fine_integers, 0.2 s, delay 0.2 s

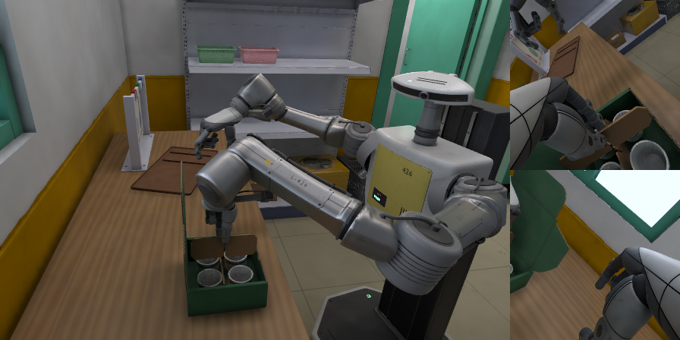R 637 -190 229, 21 3 -98, 97 14 21, 40, tips 13 12 129, 16 89 130, 7 47 80, -11 44 71. L 677 63 137, 0 0 -100, 17 98 0, 0, tips 17 -43 134, 26 -58 135, 7 -58 135, -11 -47 60. Base. Camera 863 694 619, -34 -84 -43, -93 36 4
63673,-18981,22944,19638,22577,2387,3969,1272,1223,12945,1649,8925,13039,668,4701,8006,-1066,4369,7120,67660,6270,13736,2743,31284,12,0,1737,-4331,13395,2559,-5803,13534,689,-5784,13482,-1063,-4686,6029,0,0,0

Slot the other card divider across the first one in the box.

63680,-18987,22934,19650,22576,2386,3986,1300,1159,12928,1658,8858,13064,670,4722,7983,-1067,4352,7091,67979,6127,11294,2994,31305,-1087,0,1688,-5530,12977,2398,-5265,13329,597,-5276,13233,-1062,-4694,6032,-2,-16,-1
